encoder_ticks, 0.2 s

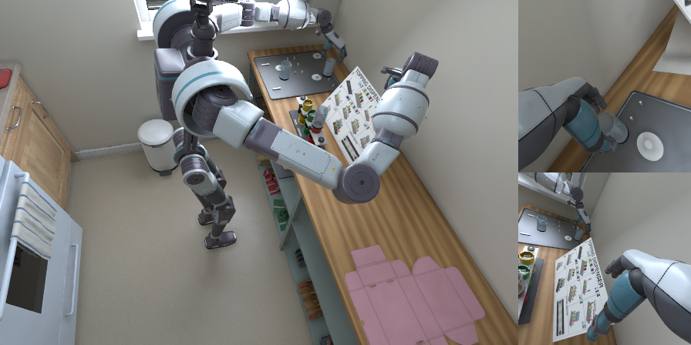R joints 79 48 -53 97 83 -77 -8, 724 -194 1229, 1 -1 -100, 64 77 0, 119, tips 21 -14 152, 30 130 154, 6 130 155. L joints 75 46 -70 57 94 -51 -32, 867 413 966, 0 0 -100, -83 55 0, 70, tips 21 -13 153, 30 -103 155, 6 -103 155. Torso joints 562. Base. Camera -134 -870 2012, 24 51 -83, 94 -34 7
2951,2591,1443,3149,2998,1176,1962,119,21,-14,152,30,130,154,6,130,155,2906,2566,1250,2691,3115,1468,1683,70,21,-13,153,30,-103,155,6,-103,155,562,0,0,2048

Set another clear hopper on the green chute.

2952,2591,1443,3149,2998,1176,1962,119,21,-14,152,30,130,154,6,130,155,2886,2555,1258,2671,3117,1484,1662,70,21,-13,153,30,-102,155,6,-103,155,562,0,0,2048
